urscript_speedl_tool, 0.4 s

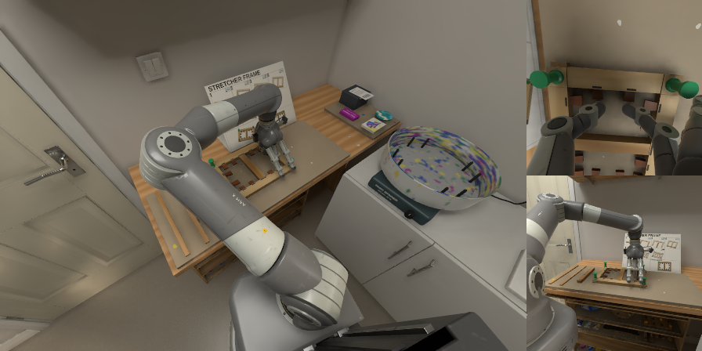R 23 639 632, 5 100 6, 61 2 -79, 27, tips 0 -27 176, 30 125 157, 0 24 178, -30 125 157. Camera 691, 0 78 63, 100 0 0

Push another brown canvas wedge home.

speedl(in_tool([-0.008, 0.000, -0.028, 0.00, 0.00, 0.00]), a=5)
rq_move(210)
set_thumb([0.000, 0.000, 0.000])
set_index([0.000, 0.000, 0.000])
set_middle([0.000, 0.000, 0.000])
set_ring([0.000, 0.000, 0.000])
